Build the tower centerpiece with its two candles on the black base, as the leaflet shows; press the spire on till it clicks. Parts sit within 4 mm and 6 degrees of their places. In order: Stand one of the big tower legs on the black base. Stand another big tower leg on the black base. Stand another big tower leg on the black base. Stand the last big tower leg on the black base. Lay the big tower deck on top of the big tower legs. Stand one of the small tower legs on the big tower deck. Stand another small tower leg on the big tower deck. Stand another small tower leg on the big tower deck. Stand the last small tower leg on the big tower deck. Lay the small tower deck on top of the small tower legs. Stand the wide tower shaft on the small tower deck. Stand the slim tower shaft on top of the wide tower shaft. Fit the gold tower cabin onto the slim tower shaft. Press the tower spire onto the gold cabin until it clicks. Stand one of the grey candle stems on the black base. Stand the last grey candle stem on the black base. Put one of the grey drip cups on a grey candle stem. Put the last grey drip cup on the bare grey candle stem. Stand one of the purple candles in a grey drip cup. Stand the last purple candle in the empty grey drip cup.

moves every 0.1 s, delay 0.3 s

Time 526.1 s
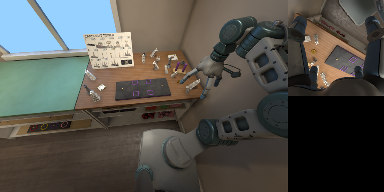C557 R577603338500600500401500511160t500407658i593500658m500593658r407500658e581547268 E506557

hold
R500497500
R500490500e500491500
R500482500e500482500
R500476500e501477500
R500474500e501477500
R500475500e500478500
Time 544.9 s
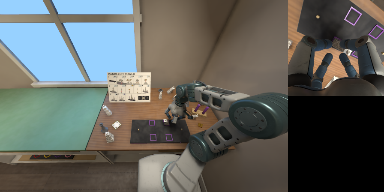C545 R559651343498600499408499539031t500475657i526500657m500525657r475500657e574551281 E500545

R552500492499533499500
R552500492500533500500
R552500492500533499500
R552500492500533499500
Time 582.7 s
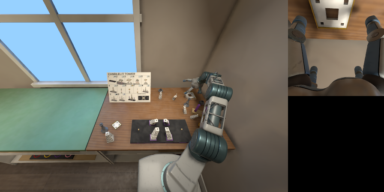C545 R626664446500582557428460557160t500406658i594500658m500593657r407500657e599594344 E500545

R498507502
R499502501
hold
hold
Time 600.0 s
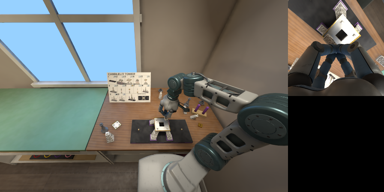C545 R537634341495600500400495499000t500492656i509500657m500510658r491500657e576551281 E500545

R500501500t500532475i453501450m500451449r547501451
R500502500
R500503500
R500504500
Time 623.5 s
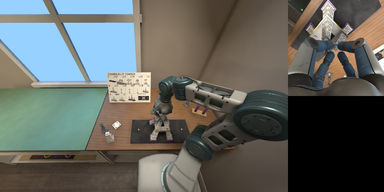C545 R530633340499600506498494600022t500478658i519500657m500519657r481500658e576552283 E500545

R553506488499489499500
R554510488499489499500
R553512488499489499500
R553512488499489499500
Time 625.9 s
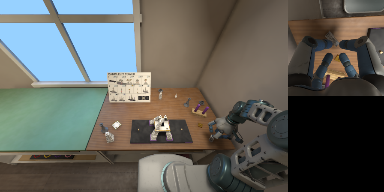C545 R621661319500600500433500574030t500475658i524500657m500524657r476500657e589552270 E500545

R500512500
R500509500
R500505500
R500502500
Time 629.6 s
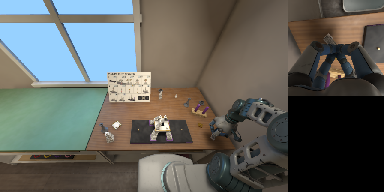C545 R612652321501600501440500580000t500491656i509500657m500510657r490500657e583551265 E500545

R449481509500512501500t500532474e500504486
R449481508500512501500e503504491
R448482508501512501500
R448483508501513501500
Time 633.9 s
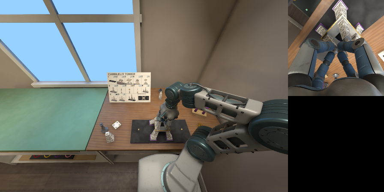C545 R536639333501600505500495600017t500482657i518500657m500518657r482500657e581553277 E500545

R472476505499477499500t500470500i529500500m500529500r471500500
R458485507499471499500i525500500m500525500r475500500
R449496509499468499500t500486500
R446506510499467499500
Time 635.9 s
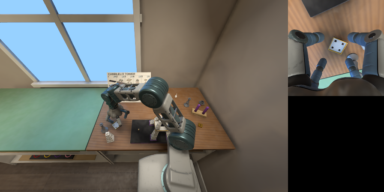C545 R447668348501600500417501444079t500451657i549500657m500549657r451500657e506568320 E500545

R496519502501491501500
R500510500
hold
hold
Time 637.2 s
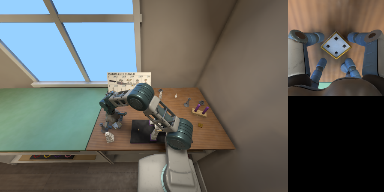C545 R443682350500600500430500429079t500451657i549500657m500549657r451500657e496577324 E500545

hold
hold
Rt500506500i494500500m500494500r506500500
Rt500512500i488500500m500488500r512500500
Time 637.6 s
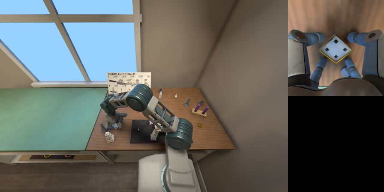C545 R443685349500600500430500429079t500451657i549500657m500549657r451500657e496578324 E500545

Rt500512500m500488500r512500500
Rt500507499i490500498m500489498r511500498
Rt500522491i467500486m500467486r533500486
Rt500533483i452500472m500452471r548500471
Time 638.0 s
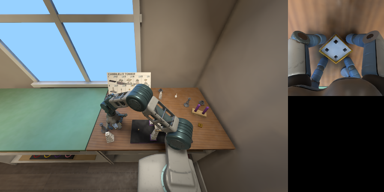C545 R443685349500600500430500429058t500462658i539500657m500539657r461500657e496578324 E500545

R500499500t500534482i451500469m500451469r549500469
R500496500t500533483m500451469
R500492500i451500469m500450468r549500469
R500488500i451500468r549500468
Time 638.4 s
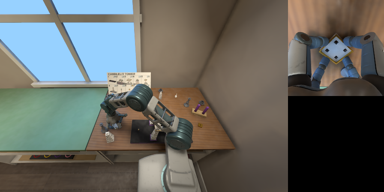C545 R443685349500600500430500429053t500465656i536500656m500537656r464500656e496578324 E500545

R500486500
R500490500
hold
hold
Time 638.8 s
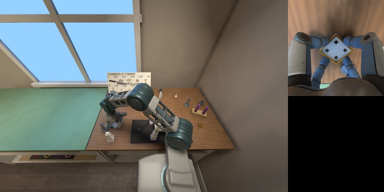C545 R442680349500600500430500429053t500465656i536500656m500537657r464500656e497576323 E500545

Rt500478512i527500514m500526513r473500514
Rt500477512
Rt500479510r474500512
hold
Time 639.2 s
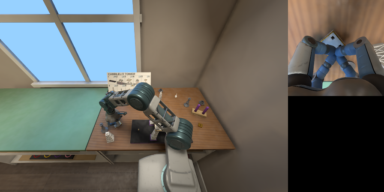C545 R443680349500600500430500429006t500486647i510500645m500511646r490500645e498576323 E500545

R500499500t500495501i507500501m500506501r493500501
R500493502500502500500t500485500i516500500m500515500r485500500
R500486505500505500500m500515500r486500500
R501491506500507500500r489500500
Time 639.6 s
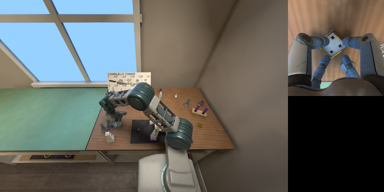C545 R443680349500600500430500429051t500465657i535500657m500535657r465500657e498575323 E500545

R501503506500506500500m500505500
R500507505
R500503502500501500500
hold
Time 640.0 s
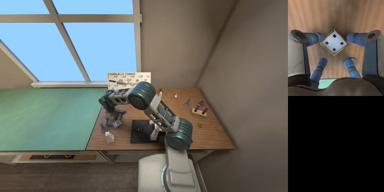C545 R443678352500600500424500435079t500451657i549500657m500549657r451500657e498575324 E500545

hold
R500505501
R500510500
R500513500
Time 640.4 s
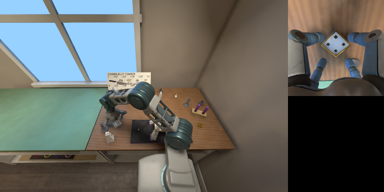C545 R443678352500600500424500435079t500451657i549500657m500549658r451500657e498575324 E500545

R500513500
R500511500
R500509500
hold
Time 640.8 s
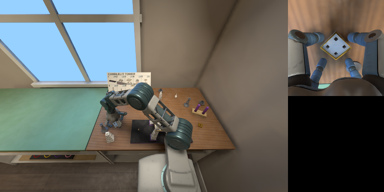C545 R443683352500600500424500435079t500451657i549500657m500549658r451500657e496577325 E500545

hold
Rt500506500i494500500m500494500r506500500
Rt500512500i488500500m500488500r512500500
Rt500512500i488500500m500488500r512500500
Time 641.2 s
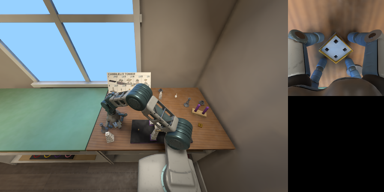C545 R443685352500600500424500435079t500451657i549500657m500549657r451500657e495578325 E500545

Rt500503499i494500499m500494499r506500499
Rt500516494i476500491m500475491r524500491
Rt500529487i458500478m500457477r542500478
Rt500537481i447500465m500447465r552500465
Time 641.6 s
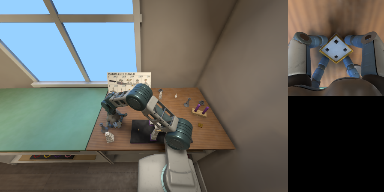C545 R443685352500600500424500435058t500461657i539500657m500539657r462500657e496578325 E500545

R500496500
R500492500t500535482
R500488500i449500466
R501486500t500534482
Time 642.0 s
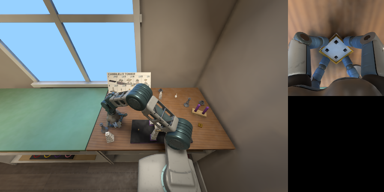C545 R443684352500600500424500435052t500464656i536500656m500536657r465500656e496578325 E500545

R500490500
hold
R500500500
hold
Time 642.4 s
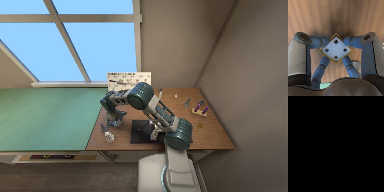C545 R443680352500600500424500435052t500464655i536500656m500536657r465500656e497576325 E500545

R501498500
R501490500500502500500
R504481499500503500500
R513472498500505500500
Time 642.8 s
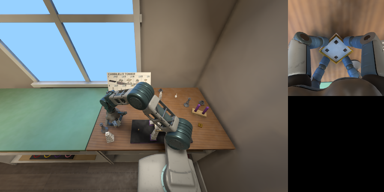C545 R443679352500600500424500435052t500464655i536500656m500536657r465500656e497576324 E500545

R524466496499507500500
R531463494499509500500
R535463494500509500500
R537464494500509500500
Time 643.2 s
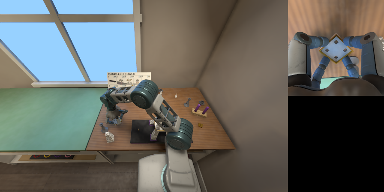C545 R448668351500600500419500441052t500464655i536500656m500536657r465500656e505569322 E500545

R538465494500509500500
R539466493499510500500
R539466493499510499500
R541468493499509499500
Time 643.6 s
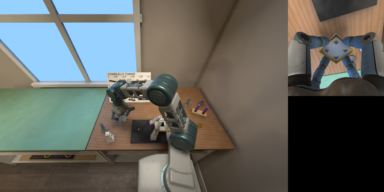C545 R465651348499600501411499454052t500464655i536500656m500536657r465500656e522559316 E500545

R543471493499509500500
R545475492499509500500
R547478492499509499500
R548483492500509499500
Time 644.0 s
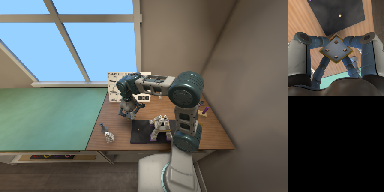C545 R483638345498600500405498467052t500464655i536500656m500536657r465500656e540553308 E500545

R550487492500509500500
R551492491499510500500
R551496491499510499500
R549499492499509499500
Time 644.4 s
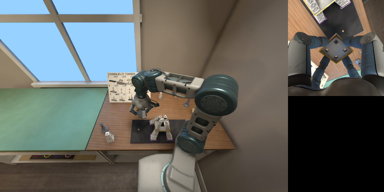C545 R502632342498600501402498479052t500464655i536500656m500536657r465500656e558551298 E500545

R547499492499508500500
R541499493500507500500
R533501494500506499500
R519505497499504499500e509498492
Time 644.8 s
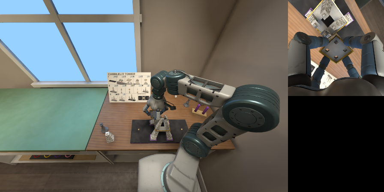C545 R523631339498600500400498493052t500464655i536500656m500536657r465500656e572551286 E500545

R509509499499503499500
R503507499
hold
hold
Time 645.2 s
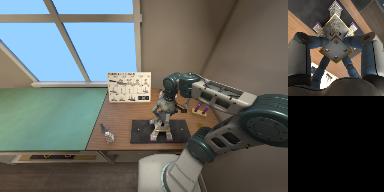C545 R532633337498600500400498499052t500464655i536500656m500536657r465500656e576551281 E500545

hold
R500501501
R500502501
R500503501
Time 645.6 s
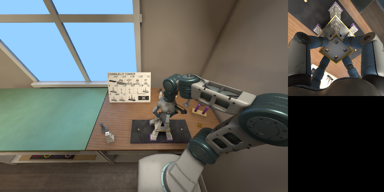C545 R533633337499600500400499500052t500464655i536500656m500536657r465500656e576551281 E500545

R500503500
R500504500501499500500
R500505500
R500505500500500500500
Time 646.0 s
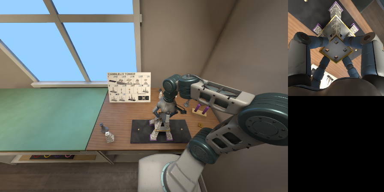C545 R533635337499600500400499500052t500464655i536500656m500536657r465500656e576551282 E500545

R500505500
R500505500
R500505499t500534483i449501465m500448464r551501465
R500505500
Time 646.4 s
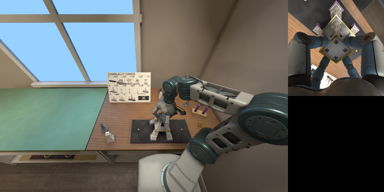C545 R533637337499600500400499499052t500464655i536500656m500536657r465500656e576551282 E500545

R500504500
R500502500
hold
R500500500
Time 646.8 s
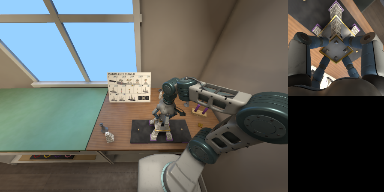C545 R533639337499600500400499499052t500464655i536500656m500536657r465500656e576551283 E500545

hold
Rt500526489i459501477m500458476r541501477
Rt500509497i485500495m500484495r515500495
Rt500499500i501500500m500501500r499500500
Rt500497500i503500500m500503500r497500500
Rt500496500i505500500m500505500r495500500
Rt500493501i506500500m500507500r493500500
Ri506500500
Ri504500501r496500501
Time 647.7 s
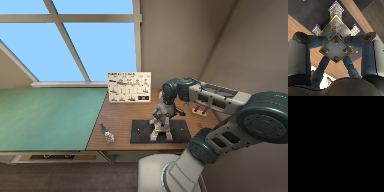C545 R533639337499600500400499499059t500461656i539500657m500539657r462500657e576551283 E500545

R500498500
R500489500t500499501
R497479499
R483477497500498500500
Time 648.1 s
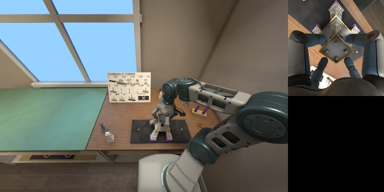C545 R533639337499600500400499499071t500455657i545500657m500545657r455500657e576551283 E500545

R468481495500497500500t500506500i494500500m500495500r506500500
R455491493500497500500t500512500i488500500m500489500r512500500
R448499492500496500500m500489500
R445504491499496500500t500510497i485500496m500486496r515500496
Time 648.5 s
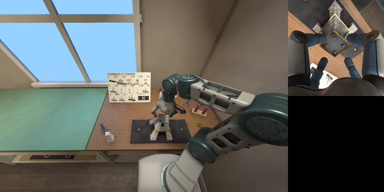C545 R528631336499600501400499498072t500455658i546500657m500545657r455500658e575551284 E500545

R444507491499496500500t500502500i497500500m500497500r503500500
R445509490500496500500t500510497i486500495m500486496r515500495
R446509490500496501500t500519492i473500487m500474488r527500487
R446509491500497501500t500497501i504500502m500503502r495500502
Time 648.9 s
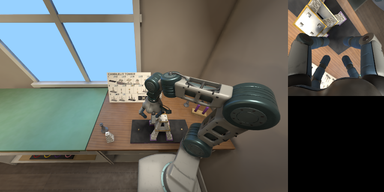C545 R506630333499600500400499492045t500468656i531500656m500532656r469500656e563551295 E500545

R446510492500497500500
R446511491500496500500t500487505
R446512491500496501500
R447513491500496501500
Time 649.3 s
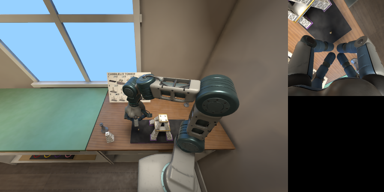C545 R482634329500600500401500487026t500475654i520500653m500521653r480500653e544552303 E500545

R447514491501496501500i501500500r499500500
R448515491501496501500
R452517492500497501500
R460519494500497500500
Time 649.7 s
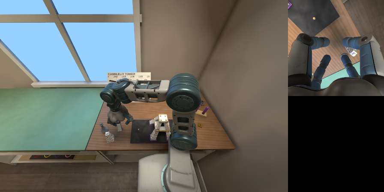C545 R456641324500600500402500480047t500467657i533500658m500533657r466500658e523555307 E500545

R469520495500497500500
R483519497
R494516500
R500509501
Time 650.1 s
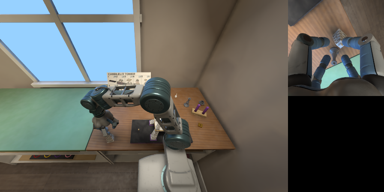C545 R440647321501600500403501476047t500467657i533500658m500533658r466500658e505561308 E500545

hold
hold
R501500500
R501502500
